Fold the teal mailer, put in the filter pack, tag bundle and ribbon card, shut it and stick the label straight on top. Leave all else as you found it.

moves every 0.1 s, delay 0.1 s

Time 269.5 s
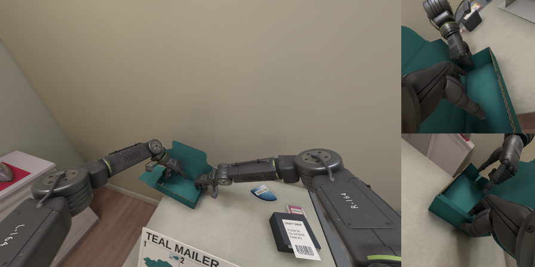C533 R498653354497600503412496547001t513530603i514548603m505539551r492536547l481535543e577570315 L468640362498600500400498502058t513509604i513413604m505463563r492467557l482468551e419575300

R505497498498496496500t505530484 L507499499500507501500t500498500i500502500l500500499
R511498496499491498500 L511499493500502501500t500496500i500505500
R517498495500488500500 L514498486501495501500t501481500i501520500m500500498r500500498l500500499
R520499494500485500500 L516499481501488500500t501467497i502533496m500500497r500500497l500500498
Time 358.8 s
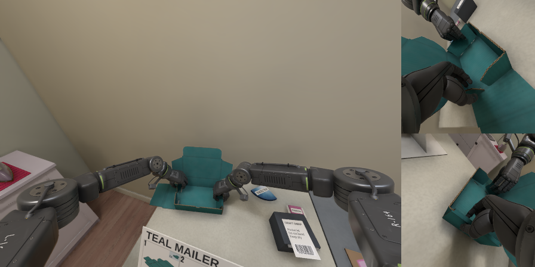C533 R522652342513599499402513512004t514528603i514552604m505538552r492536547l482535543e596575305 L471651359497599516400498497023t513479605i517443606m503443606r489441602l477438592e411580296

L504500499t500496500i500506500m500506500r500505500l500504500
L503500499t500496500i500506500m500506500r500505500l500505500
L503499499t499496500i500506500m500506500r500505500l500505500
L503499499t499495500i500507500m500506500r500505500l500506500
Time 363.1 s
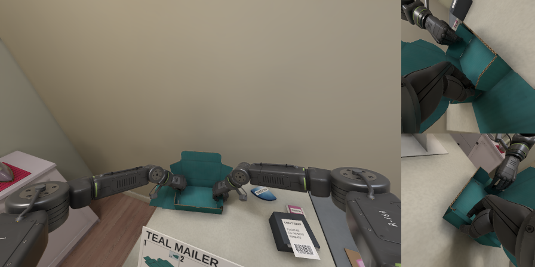C533 R521653343513599499402513511005t514527604i513551604m505538552r492536547l482535543e595576305 L473653357499595531400499497000t512468604i518459605m502459605r489459603l475458592e407580294

R503504500500500504500t504531485i505472485
R503504500
hold
hold
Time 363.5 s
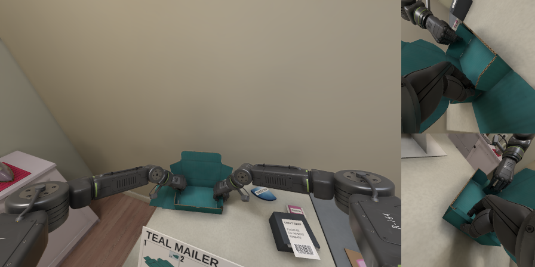C533 R522653343508600499401508512003t514529603i514551604m505538553r492536547l482535543e597577304 L473653357499595531400499497000t512468604i518459605m502459605r489459603l475458593e407580294

L498502500t503473487i498515493m502508496r501504498l499502499
L497502500t501490497i499505498m501502499r500502499l499501500
L496502499t500501500i500499500m500499500r500499500l500499500
L496501499500500500500t500501500i500498500r500499500
L494500498t501500499i501494501m500498499r500498500l501499500
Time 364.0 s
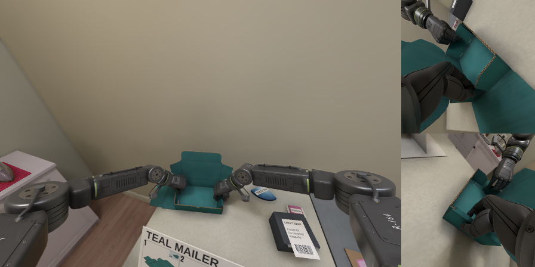C533 R522653343508600499401508512003t514529603i514551604m505538553r492536547l482535543e597577304 L472653357498595531400499497000t511472605i517460605m501458605r489457603l475457593e407580293

L492499496t501500499i500495501m500497500r500498500l499497500
L492498489t501503499i500490500m499493500r500495499l500493499
L493497481t502508499i500486500m500488500r500488499l502485498
L496496475t502508500i500491499r501489499l503488498e485488493
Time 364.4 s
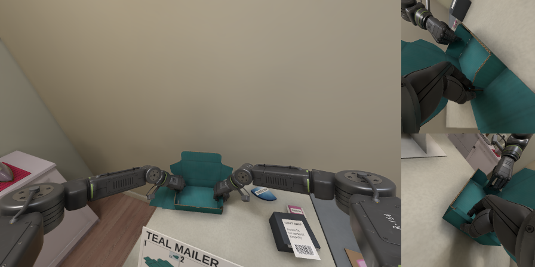C533 R522653342508600499401508512003t514529603i514551604m505538553r492536547l482535543e597577303 L470653355499595531400499497006t511474604i517457606m501454605r489454603l474452593e405579292

L497496474t501503500i500492500m501494500l501493499
L499497482t500498501m502498501r501498500l500499500
Ll500501501
hold
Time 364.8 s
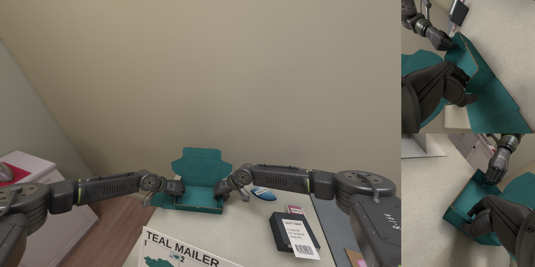C533 R522653342508600499401508512003t514529603i514551604m505538553r492536547l482535543e597577304 L469652347499595531400499497022t513479604i517445605m502444605r490443602l477441591e400575289

hold
hold
L498484500499500493500t500505500i500495500m500495500r500495500l500495500
L495469500498499486500t500510500i500489500m500489500r500490500l500490500
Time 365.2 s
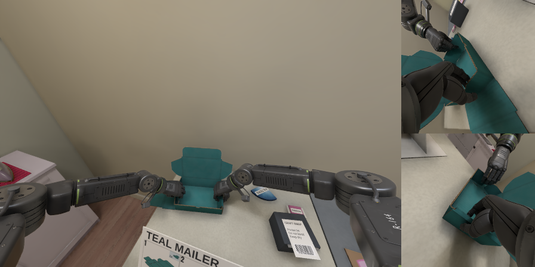C533 R522653342508600499401508512003t514529603i514551604m505538553r492536547l482535543e597577303 L469651347500595531400501497023t513478605i517443605m503443606r490442602l477441592e399576289

L492468501494497482500t500515500i500485500m500486500r500489500l500485500
L491479502490494482500t500517500i500483500m500484500r500485500l500487499
L491491503486492484500t500518500i500483500m500483500r500482500l500488497
L491496503484491485500t500518498i500483499m500482499r500481499l500488495
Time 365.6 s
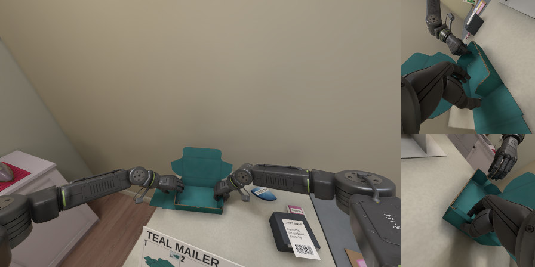C533 R522653343508600499401508512003t514528603i514551604m505538553r492536547l482535543e597577304 L467643347516596524402519492057t512495605i517425606m503426606r490427603l477424592e395578284

L491497502483491485500t500517495i500484496m500482497r500484497l500486492
L491498502484491485500t500517493i500484493m500485495r500485495l500485490
L490498502484491485500t501517490i500483489m500482490r500483491l499486489
L490498502484491485500t497516489i500482487m500485490r500484490l497486487e502511497
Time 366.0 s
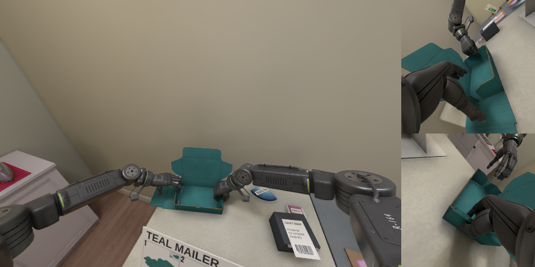C533 R522653342508600499401508512003t514528603i514551604m505538553r492536547l482535543e597577304 L464642347532594508408533477081t513517600i517406602m503405602r490405599l477409584e394584280

L491498502484491485500t500510491m500490492r500490493e503511497
L491499502484491485500m500494494r500492494e504516495
L491499502484491486500t501502497m500496497e506522493
L491500502483491486500l499497497e507525491
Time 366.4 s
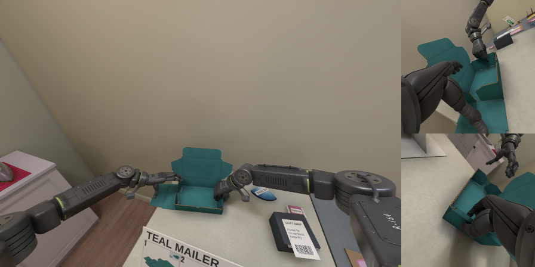C533 R522653342508600499401508512003t514528603i514551604m505538553r492536547l482535543e597577304 L461641347548587496419543461081t513530590i517390591m503391591r490390589l475399575e394588279

L491500502483491486500l499497497e508525491
L492501502483491486500l499497496e509523492
L496504502484489488500l499497497e508520492
L500506503483487490500e509519493
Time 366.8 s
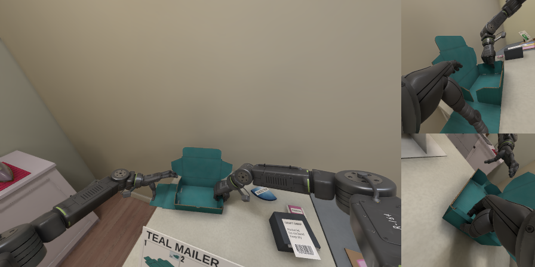C533 R522652342508600499401508512003t514528603i514551604m505538553r492536547l482535543e597577304 L459641348563576485431546444081t512531589i517390590m503389591r490389588l474397572e397596276

L502508504483486491500l500498498
L503509505483486492500
L503509505483486492500e507515494
L503509505483486492500
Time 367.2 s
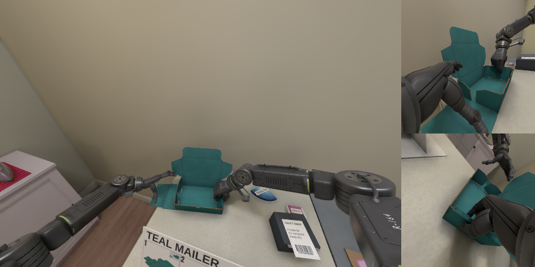C533 R522653343508600499401508512003t514528603i514551604m505538553r492536547l482535543e597577304 L460643349574565482447540425081t512531589i517390590m503389591r490389588l474395570e399602273

Rt503530484m500500499 L503509505483486492500
L504509504483486492500e506513492
L504510504483486492500
L503509504483486492500
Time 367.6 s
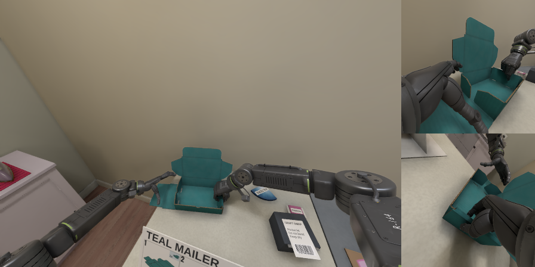C533 R522653342508600499401508512003t514529603i514551604m506538552r492536547l482535543e597577304 L461646351583553483464527411081t512531588i517390590m503389591r490389588l474395570e401606271

L503509504484486492500
L503509503483486492500e504510492
L504509503483485492500e504509492
L503509503484486492500e503507493
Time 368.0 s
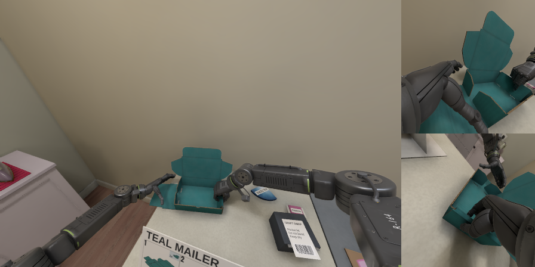C533 R522653343508600499401508512003t514529603i514551604m506538552r492536547l482535543e597577304 L462649353590541488481511402081t512531588i517390590m503389591r490389588l474395570e402609268

L502506503489490494500
hold
hold
hold
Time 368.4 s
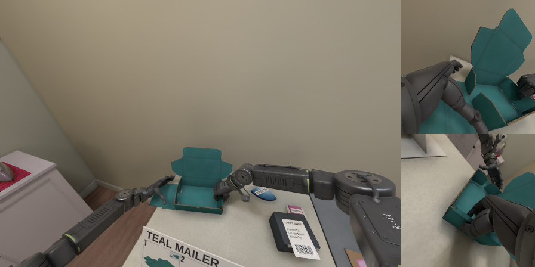C533 R522653343508600499401508512003t514529603i514551604m506538552r492536547l482535543e597577304 L462651354594534493493500400081t512531588i517390590m503389591r490389588l474395570e403611266

hold
Lt505498505i504495497m501504506r497501503l495502503
hold
Lt501497505i503495497m500503505r498500502
Lt498497503i501496497m500498501r499497499
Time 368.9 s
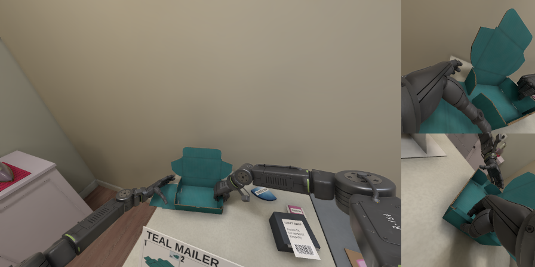C533 R522653343508600499401508512003t514529603i514551604m506538552r492536547l482535543e597577304 L462651354594534493493500400081t516528594i521385587m504392596r487389590l470397573e403611266

Lm500496500r499496498
Lm500495499r499496497
Li501500499m500495499r500497498
Li501499499m500495498
Li500500499m500495498r500499499
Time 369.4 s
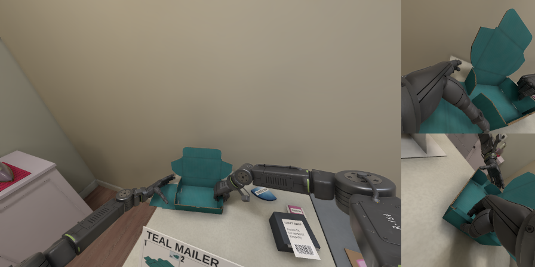C533 R522653343508600499401508512003t514529603i514551604m506538552r492536547l482535543e597577304 L462651354594534493493500400081t514526596i522382585m504385595r486383587l470398573e403611266

Lm500495497
Lm500495497
Lm500496497
Lm500496498
L503500499t499496502i497515512m500510506r503516510l507506506
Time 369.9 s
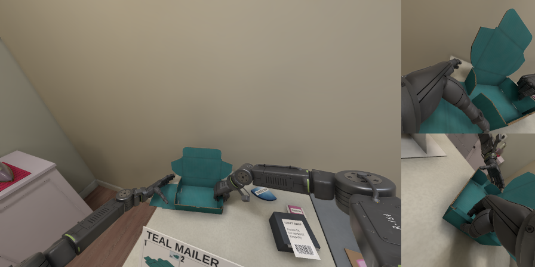C533 R522653343508600499401508512003t514529603i514551604m506538552r492536547l482535543e597577304 L462651354594534493493500400081t514526596i522382584m504378591r486383586l470398573e403611266

L512503498500499500500t499498500i496514511m500517506r503510506l506502502
L522506497t499504496i497505503m500511499r503503499l503496495
L525506497500499500500t497507493i499497497m500501494l500495494
L520504498t500506493m500497495r500496495
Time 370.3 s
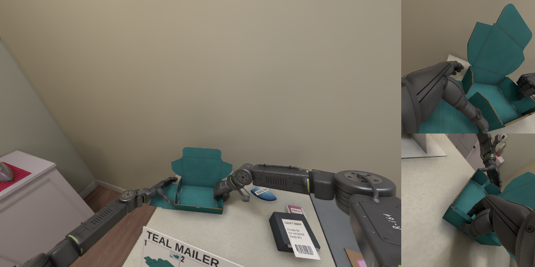C533 R522653343508600499401508512003t514529603i514551604m506538552r492536547l482535543e597577304 L468652353594534494493500400081t512528593i518392592m504391593r490391590l475398573e405613266

L514502499t500503496i500498498r500498498l499497496
L511501499l499497497
L507500499
Ll499498497
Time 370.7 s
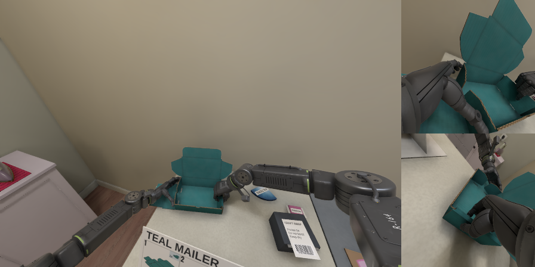C533 R522653343508600499401508512003t514529603i514551604m506538552r492536547l482535543e597577304 L472653353594534494494500400081t512531589i518390589m504389591r489389588l474396571e407614267

Lt501500500
hold
Li500501501
Rt502524489i504479490 Lt501497503i500504503m500504503r500503502l501502503
R500503500t500509497i501492497 L502500499t501495505i500506505m500506504r500505504l501504505
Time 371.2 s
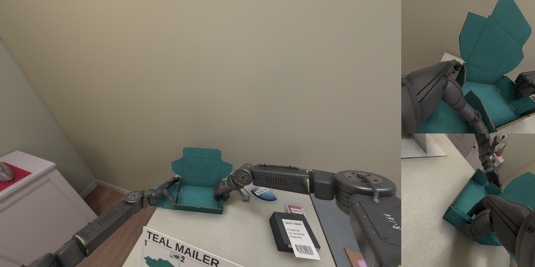C533 R522653343508600499401508512003t514529603i514550604m506538552r492536547l482535543e597577304 L472653353594534494494500400081t512531588i517389589m504389591r489389588l474395569e407614267

R498502500t500499500i501500500 L501500499m500506504r500505504
R498502500t500499500i500501500 L500500499r500504503l501503503
Ri500502500 L500500499i500505504m499500500
Rt500502499
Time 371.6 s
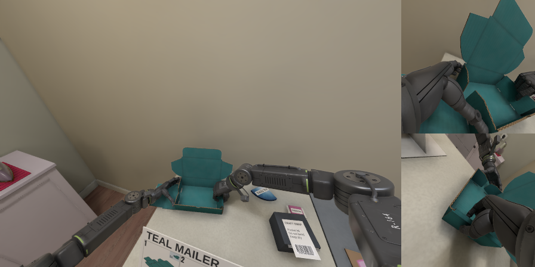C533 R522653342509600499401509512008t513524604i514552604m506538552r492536547l482535543e597577304 L471653353594534494494500400081t512530591i518392592m504395595r490395592l475399574e406613266

R500500499 Li500502501m500500501
Rt499501500i499504501m500499510r500497508l501497507 Lt500490506i500508504m500505502
Rt500508499i500498500m500499509 L501500499t501479511i500514507m500509504
Rt501517496i501488497m500499505r500499504l500499503 Lt502471512i500518508m500510503
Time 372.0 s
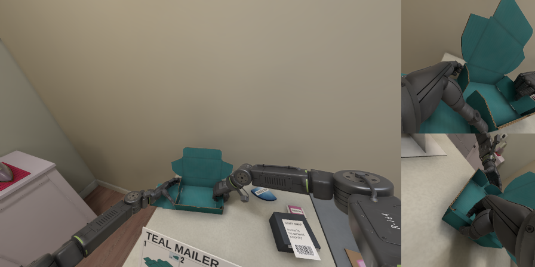C533 R522653342509600499401509512011t513522604i513555604m506537557r492534551l482533546e597577303 L471653353594534494494500400081t512525594i517396594m503397596r490395593l476399575e406613266

Rt502526491i503479493m500500498r500500498l500501498 Lt502476509
Rt502523492i502485495 Lt501489504i500506503m500501501
Rt501515495i501496498r500500498 Lt500502500i500498500m500497500
Rt501512496i500500499m500500497r500500498l501501498 Lt499508497i500495498m500496499
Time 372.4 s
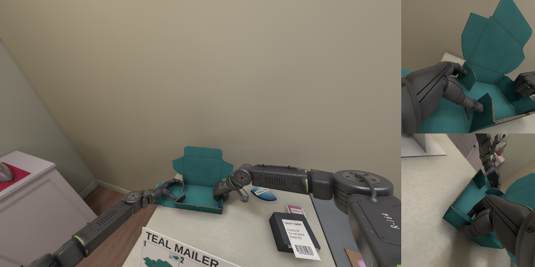C533 R521653342509600499401509512004t513526604i514547603m506538559r492534551l482533546e596577303 L471653353594534494494500400081t513500605i517410601m503404599r490395593l476399575e406613266

Rt501508498i500502501r500500498 Lt499512495i500493497m500496498
Rt501506498i500504501r500500498l500500498 Lt500513495i501493497m500496498
Rt500504499i500504501m500500498r500501498l500501499 Lt500513496i501494498
Rt500503499i500504501m500499498r500501500 Lt500511496i501496498m500498499
